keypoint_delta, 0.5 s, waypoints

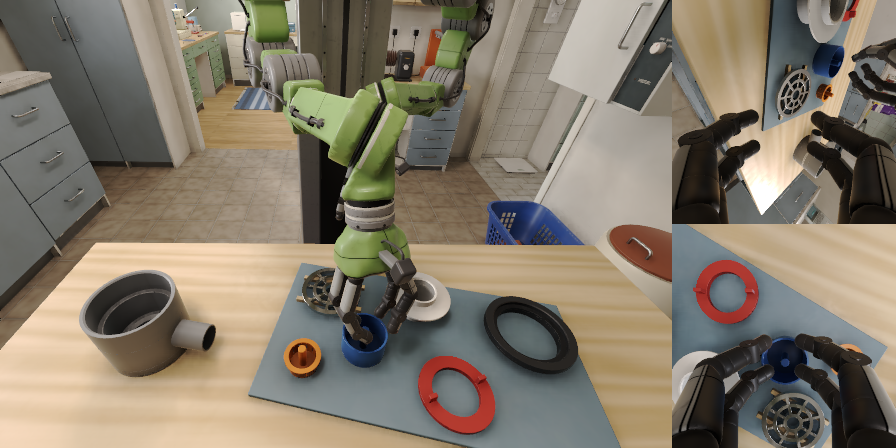R 64 368 253, 11 96 -27, -93 0 -36, 23, tips 18 -19 147, 18 19 147, -18 19 147, -18 -19 147. L 38 359 494, -27 68 -68, -2 -71 -71, 53, tips 18 35 146, 18 -34 146, -18 -34 146, -18 34 146. Base. Camera 468, 2 61 79, 100 -3 0

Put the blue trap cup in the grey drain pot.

R500531500495499498504499501i500500500m500500500r500500500 L500500500500497496500503503t500500501i500500500m500500500r500500500 B500500500
